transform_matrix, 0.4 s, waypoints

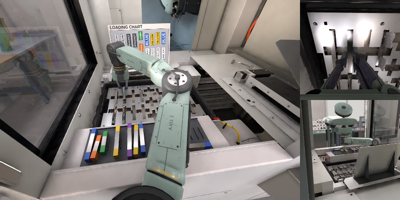R 841 66 100, 0 0 -100, 0 -100 0, 14. Base. Head -8 41. Camera 240 -12 542, 75 -10 -66, -14 -99 0
matrix: 1.000 0.002 -0.002 0.841 0.002 -1.000 0.000 0.066 -0.002 0.000 -1.000 0.100; gripper: 0.014
base: 0.000 0.000 0.000
head: -0.137 0.718

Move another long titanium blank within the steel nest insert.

matrix: 1.000 0.001 0.001 0.842 0.001 -1.000 0.002 0.066 0.001 -0.002 -1.000 0.097; gripper: 0.000
